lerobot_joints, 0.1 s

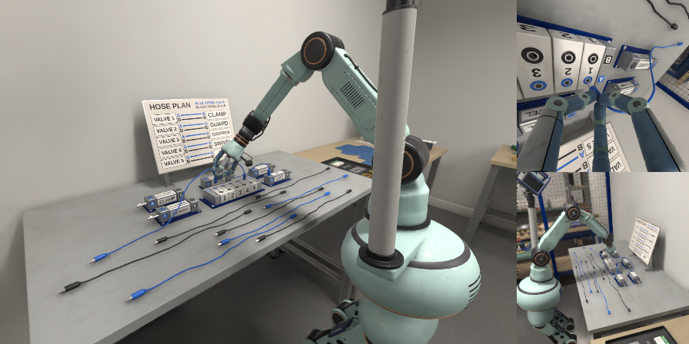R joints -8 32 100 62 37 -116, 543 223 956, 22 59 -78, 20 76 63, 6, tips 0 -19 147, 7 -2 142, -6 -2 142. Torso joints 279. Base. Camera -249 714 1321, 69 -63 -36, -66 -75 3
{"j1.pos": -8.5, "j2.pos": 31.5, "j3.pos": 100.5, "j4.pos": 62.2, "j5.pos": 37.2, "j6.pos": -116.4, "grip.pos": 4, "thumb_x.pos": 0.0, "thumb_y.pos": -19.1, "thumb_z.pos": 147.0, "index_x.pos": 7.0, "index_y.pos": -2.2, "index_z.pos": 142.2, "middle_x.pos": -6.1, "middle_y.pos": -1.7, "middle_z.pos": 141.9, "t1.pos": 278.6, "forward.pos": 0.0, "left.pos": 0.0, "turn_left.pos": 0.0}

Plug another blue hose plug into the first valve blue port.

{"j1.pos": -8.2, "j2.pos": 32.7, "j3.pos": 99.5, "j4.pos": 61.4, "j5.pos": 38.8, "j6.pos": -115.9, "grip.pos": 6, "thumb_x.pos": 0.0, "thumb_y.pos": -18.5, "thumb_z.pos": 146.5, "index_x.pos": -7.4, "index_y.pos": -4.6, "index_z.pos": 133.9, "middle_x.pos": 7.7, "middle_y.pos": -4.4, "middle_z.pos": 133.7, "t1.pos": 278.6, "forward.pos": -0.1, "left.pos": 0.1, "turn_left.pos": 0.0}
